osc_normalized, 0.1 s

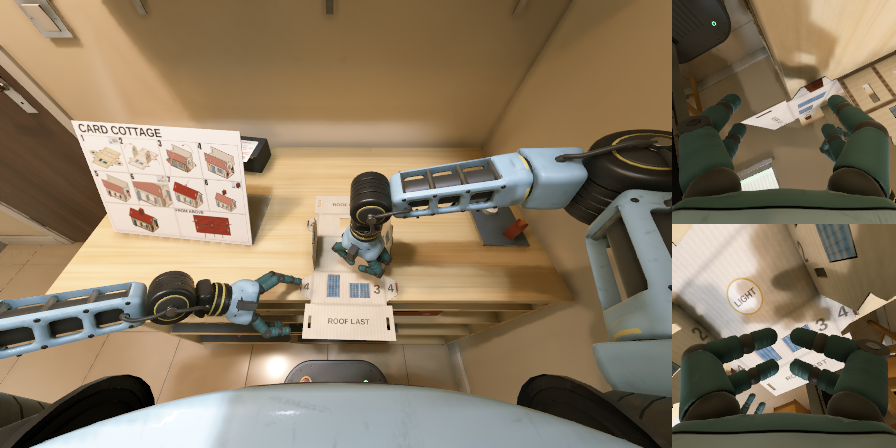R 368 -57 66, -1 -1 -100, -57 -82 2, 10, tips 19 -13 109, 19 13 109, -19 13 109, -19 -13 109. L 280 114 35, 14 -73 -67, 89 -19 40, 90, tips 19 53 131, 19 -53 131, -19 -53 131, -19 53 131. Base. Head 0 54. Camera 126 1 556, 59 0 -81, 0 -100 0

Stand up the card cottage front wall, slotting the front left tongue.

[0.074, 0.038, -0.018, 0.002, -0.010, 0.156, 0.81, 0.000, 0.000, 0.000, 0.000, 0.000, 0.000, 0.000, 0.000, 0.000, 0.000, 0.000, 0.000, 0.000, 0.000, 0.000, 0.000, 0.000, 0.000, -0.62, 0.000, 0.000, 0.000, 0.000, 0.000, 0.000, 0.000, 0.000, 0.000, 0.000, 0.000, 0.000, 0.000, 0.000, 0.000, 0.000, 0.000]
